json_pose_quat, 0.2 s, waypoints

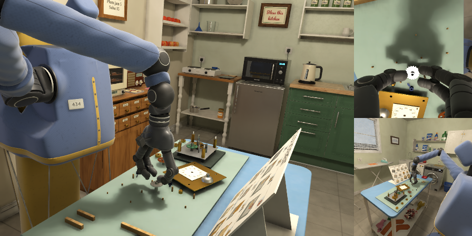R 661 -145 54, 0 0 -100, -99 12 0, 21, tips 0 -23 159, 15 21 160, -15 21 160. Base. Camera 1141 -782 472, -53 81 -26, 82 57 8
{"arm": {"position": [0.661, -0.145, 0.054], "rotation": [0.002, 0.663, -0.748, -0.001], "gripper": 0.021, "thumb": [0.000, -0.023, 0.159], "index": [0.015, 0.021, 0.160], "middle": [-0.015, 0.021, 0.160]}, "base": [0.000, 0.000, 0.000]}

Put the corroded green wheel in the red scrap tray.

{"arm": {"position": [0.656, -0.119, 0.066], "rotation": [0.002, 0.657, -0.754, -0.001], "gripper": 0.019, "thumb": [0.000, -0.021, 0.158], "index": [0.015, 0.019, 0.160], "middle": [-0.015, 0.020, 0.160]}}
